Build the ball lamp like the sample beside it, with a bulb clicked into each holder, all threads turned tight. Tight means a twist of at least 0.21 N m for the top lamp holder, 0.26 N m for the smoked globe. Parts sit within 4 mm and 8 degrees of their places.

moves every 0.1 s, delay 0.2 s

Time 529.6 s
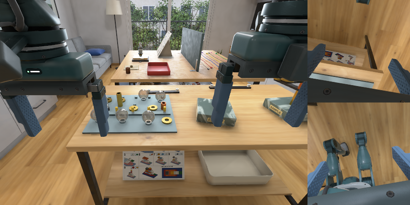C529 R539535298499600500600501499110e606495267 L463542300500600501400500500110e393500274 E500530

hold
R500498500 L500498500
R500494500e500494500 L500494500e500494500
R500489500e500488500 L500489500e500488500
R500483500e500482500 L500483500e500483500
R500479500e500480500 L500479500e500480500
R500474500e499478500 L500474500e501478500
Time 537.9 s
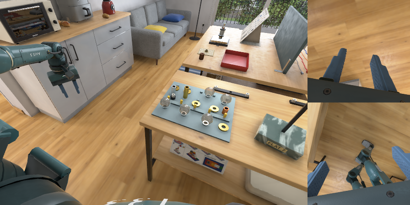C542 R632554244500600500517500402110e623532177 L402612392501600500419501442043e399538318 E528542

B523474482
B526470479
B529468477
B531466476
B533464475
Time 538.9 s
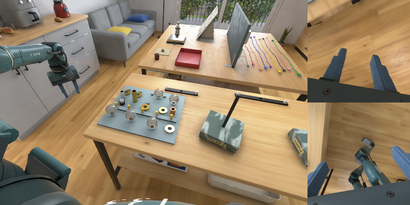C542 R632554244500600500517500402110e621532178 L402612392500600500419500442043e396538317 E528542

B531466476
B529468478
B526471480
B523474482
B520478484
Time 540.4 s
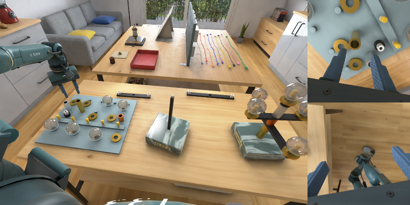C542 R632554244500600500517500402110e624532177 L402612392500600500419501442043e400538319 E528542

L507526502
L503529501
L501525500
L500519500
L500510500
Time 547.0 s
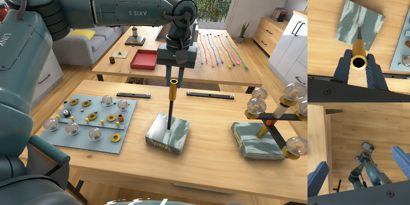C542 R632554244500600500517500402110e624532177 L517573355500600500403500524025e444516334 E528542

L500530500502500500500
L500528500504500499500
L500524500510500498500
L500519501515500496500
L500517501518500495500e492497498
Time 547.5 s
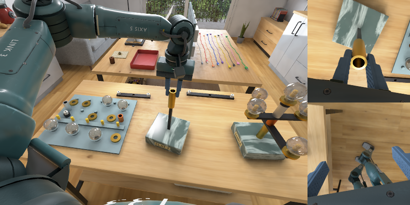C542 R632554244500600500517500402110e624532177 L517585355501600503403500524025e443521336 E528542

L500516501518500495500
L500516501518501496500
L500516501517500496500
L500516501517500496500
L500516501518500496500
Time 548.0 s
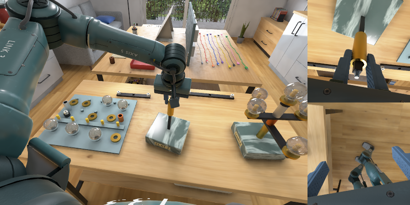C542 R632554244500600500517500402110e624532177 L517594356508594534403500525025e440521335 E528542

L500518501517500496500
L500521501514500496500
L500525501508500498500
L500529500
L500528500e510515502
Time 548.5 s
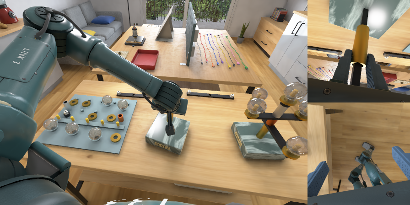C542 R632554244500600500517500402110e624532177 L517604357515578561403500524025e443527337 E528542

L500523499e506511502
L499513499e502507501
Le501502500
hold
hold
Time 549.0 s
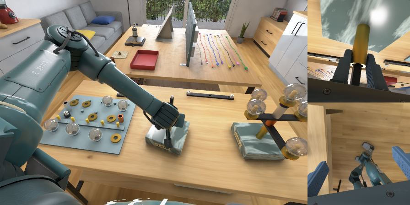C542 R632554244500600500517500402110e624532177 L517618357516576563403500524025e447535338 E528542

L500500500499500500517
hold
L500499500
hold
hold
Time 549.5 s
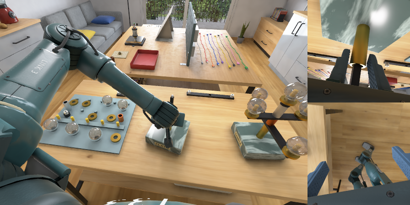C542 R632554244500600500517500402110e624532177 L517617357516577562403500524036e447534338 E528542

hold
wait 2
L498492494500500500503
L496484487
L494478482499497501500
L489476480495492501500
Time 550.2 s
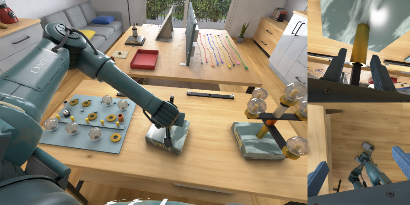C542 R632554244500600500517500402110e624532177 L517616356516577562403500525044e446533338 E528542

L474478481489483502500
L458483484484474502500
L449492492481469500500
L447499502480468498500
L449504511480469495500
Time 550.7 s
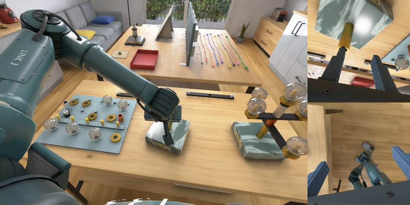C542 R632554244500600500517500402110e624532177 L505604346501585552400500501045e438527336 E528542

L453505517482469493500e454506482
L457506523483469492500
L461507528484469490500
L461508533488468491500
L461508538493466493500
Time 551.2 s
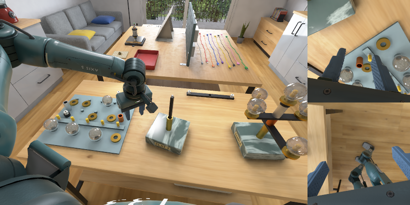C542 R632554244500600500517500402110e624532177 L479606352491598515416501445045e413530328 E528542

L460510542497465496500
L459511544500464499500
L458512545501464501500e503502502
L457513544501464501500
L458513542501465501500
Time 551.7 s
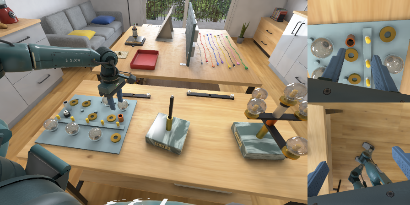C542 R632554244500600500517500402110e624532177 L457611373500600499466500406045e405535323 E528542

L459513539501466501500
L466511533501472501500
L475509524500479501500
L487505513500489501500
L496502504501497500500
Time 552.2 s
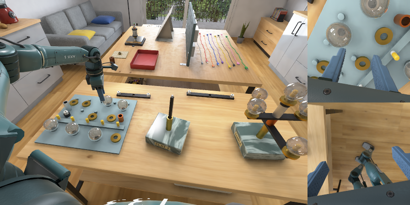C542 R632554244500600500517500402110e624532177 L435617394500600500528500404045e411539327 E528542

L500500500501500500500
L500500500
hold
B500500499
B505498493
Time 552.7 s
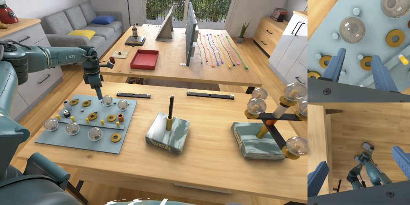C542 R632554244500600500517500402110e624532177 L432619398500600500538500407045e413540328 E528542

B514493480
B524487465
B533482452
B540477441
B545474433
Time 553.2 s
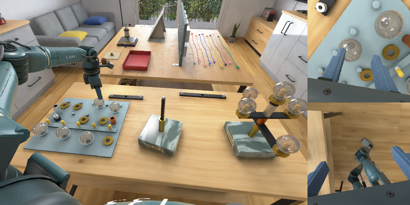C542 R632553244500600500517500402110e624532177 L432619398500600500538500407045e414540328 E528542

B548472429
B549472428
B548473429
B545474433
B540477441
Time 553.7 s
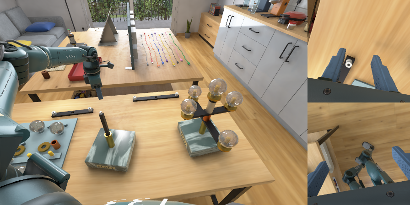C542 R632554244500600500517500402110e624532177 L432619397500600500537500407045e413540328 E528542

B533482451
B524487463
B515492477
hold
hold
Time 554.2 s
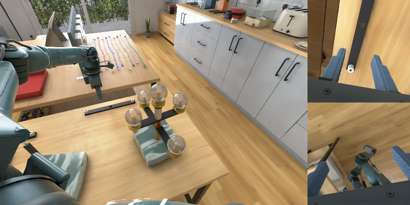C542 R632554244499600500517500402110e623532177 L432619397500600500537500407045e413540328 E528542

hold
hold
hold
hold
hold
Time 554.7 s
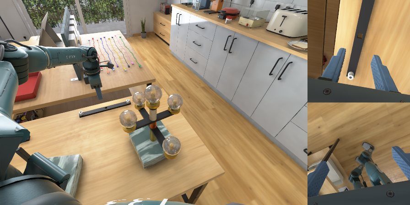C542 R632554244500600500517500402110e624532177 L432619398500600500538500407045e413540328 E528542

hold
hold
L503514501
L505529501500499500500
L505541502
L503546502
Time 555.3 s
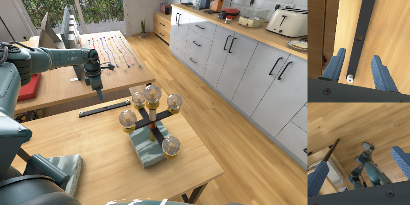C542 R632554244500600500517500402110e624532177 L433623398500600500538500407045e414541329 E528542

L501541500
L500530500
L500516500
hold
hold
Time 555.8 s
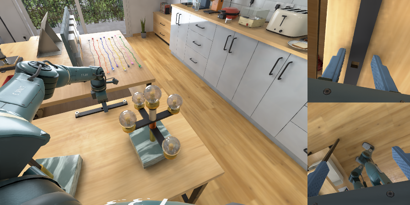C542 R632554244500600500517500402110e624532177 L434643398500600500538500408045e423553331 E528542

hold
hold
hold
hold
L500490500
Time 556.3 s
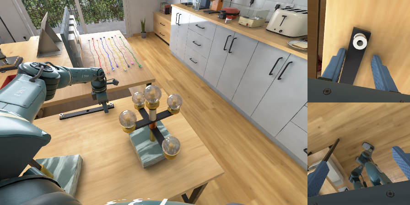C542 R632554244500600500517500402110e624532177 L434643398500600500538500408045e424554331 E528542

L500480500
L497472499500498500500
L492469497500496500500
L477470492500493500500
L461474487500491500500
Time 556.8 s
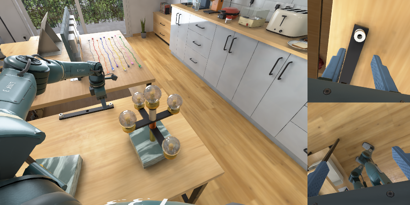C542 R632554244500600500517500402110e624532177 L433634398500600500540500408045e420549331 E528542

L449484483500490500500
L446494482500489500500
L448501482499489500500
L452504484499490500500
L460504487500492500500
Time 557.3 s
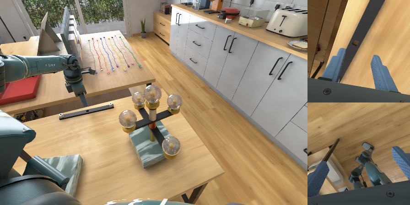C542 R632554244500600500517500402110e624532177 L410625390500600501556501417045e403542321 E528542

L470503490500494500500
L483502494
hold
hold
hold
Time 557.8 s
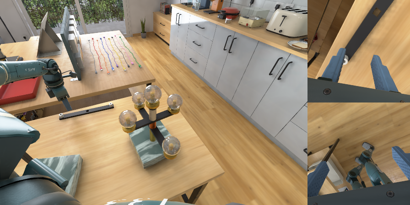C542 R632554244500600500517500402110e624532177 L394626385500600500565500424045e396543315 E528542

B500500499
B502498491
B505495476
B509492459
B512490445
B513488436
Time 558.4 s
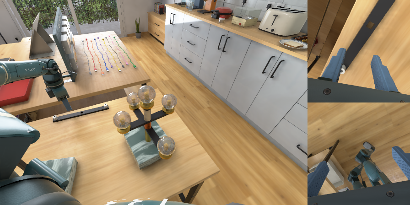C542 R632554244500600500517500402110e624532179 L394626385500600500565500424045e394543313 E528542

B514487434
B513487436
B512489443
B509491455
B506495471
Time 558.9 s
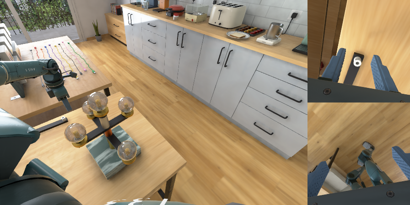C542 R632554244500600500517500402110e624532179 L394626385500600500564500424045e393543312 E528542

B502498488
hold
hold
hold
hold
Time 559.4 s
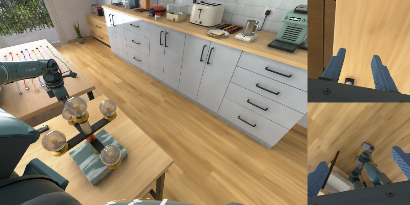C542 R632554244500600500517500402110e624532177 L394626385500600500565500424045e396543315 E528542

L491500491
L479501482
L468500473
L463500467
L457500464500501500500
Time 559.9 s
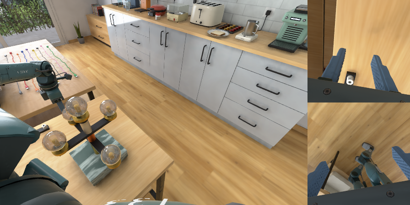C542 R632554244500600500517500402110e624532177 L388627380500600500565500424045e393542311 E528542

L455499463
L453499462
L454499462
L455500463e490498474
L459500465500501500500e491499478
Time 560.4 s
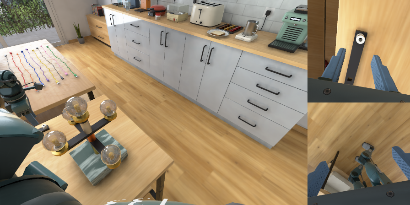C542 R632554244500600500517500402110e624532177 L364626360500600500564500423045e382540295 E528542

Re501500500 L466500471e494500483
L475500479e496499490
L487500489e499501495
hold
L500500500
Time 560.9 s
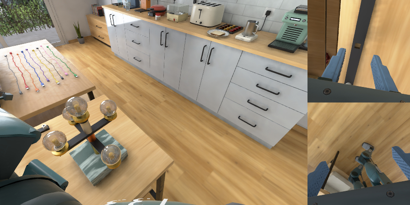C542 R632554244500600500517500402110e624532177 L346626345500600500563500422045e377539284 E528542

hold
L500502500
L500510501
L500520501500499500500
L500528501
L499531500500499500500
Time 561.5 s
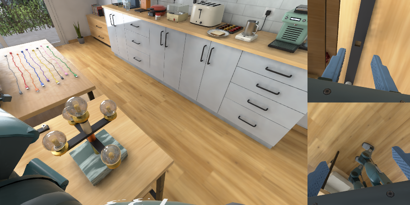C542 R632554244500600500517500402110e624532177 L345628344500600500563500422045e377540285 E528542

L498527500
L498520500
L499511499
hold
L500500500
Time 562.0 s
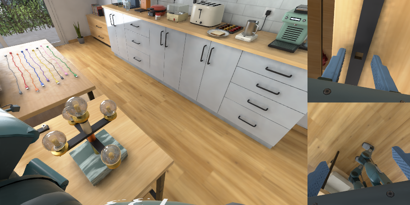C542 R632554244500600500517500402110e624532177 L345642345500600500564500423045e383543297 E528542

hold
L501500501500500500475
hold
L500500500
hold
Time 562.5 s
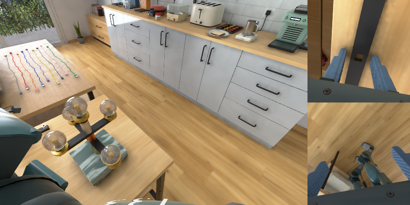C542 R632554244500600500517500402110e624532177 L345643345500600500564500423037e384543298 E528542

hold
hold
L501498500500500500492
L503489500500501500500
L507477502500503500500
L516466504500505500500
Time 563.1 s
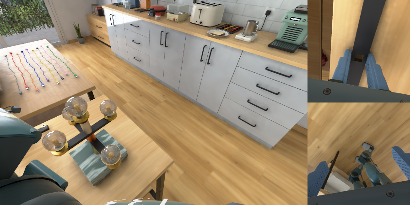C542 R632554244500600500517500402110e624532177 L345643345500600500564500423026e383543298 E528542

L526460507500507500500
L535458510500509500500
L542459511500510500500
L545464511500510500500
L545469511500510500500
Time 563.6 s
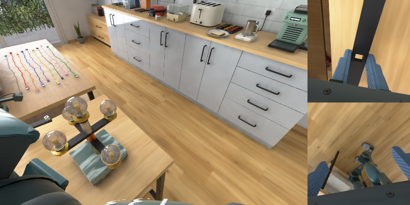C542 R632554244500600500517500402110e624532177 L356626347500600500556500417026e377539282 E528542

L538475509500508499500
L529481507500506499500
L516490504
L506497502
hold
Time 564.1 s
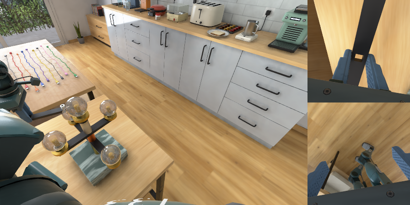C542 R632554244500600500517500402110e624532177 L376610352499600500542500409026e376536279 E528542

hold
B499501502
B497503509
L500499500 B494507519
B490512530
